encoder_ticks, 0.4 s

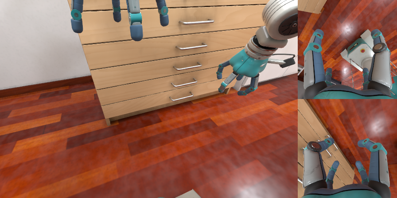R joints 17 81 -19 133 43 -72 -47, 413 -409 370, 29 -12 -95, -21 96 -19, 74, tips 0 -48 123, 40 0 124, 0 40 124, -40 0 124. L joints 117 18 -67 96 -90 98 13, 412 -77 568, 0 0 -100, 0 -100 0, 126, tips 0 73 123, 73 0 123, 0 -73 123, -73 0 123. Torso joints 18. Camera 163 -29 607, 72 -27 -64, -34 -94 0
2239,2973,1832,3559,2534,1230,1519,74,0,-48,123,40,0,124,0,40,124,-40,0,124,3379,2252,1284,3142,1026,3158,2196,126,0,73,123,73,0,123,0,-73,123,-73,0,123,18

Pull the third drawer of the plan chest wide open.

2201,2946,1829,3556,2324,1314,1489,54,0,-40,123,28,0,123,0,28,123,-28,0,123,3378,2252,1284,3141,1026,3158,2196,126,0,73,123,73,0,123,0,-73,123,-73,0,123,18
